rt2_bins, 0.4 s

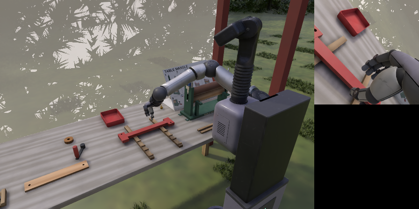R 472 186 141, 0 0 -100, 100 0 0, 38, tips 12 14 104, 17 65 105, 4 65 105, -11 65 102. Base. Camera -456 660 771, 77 -43 -47, -51 -86 -3

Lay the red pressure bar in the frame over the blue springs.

0 150 128 97 128 128 128 96 128 126 128 128 130 128 128 130 128 128 130 128 128 128 128
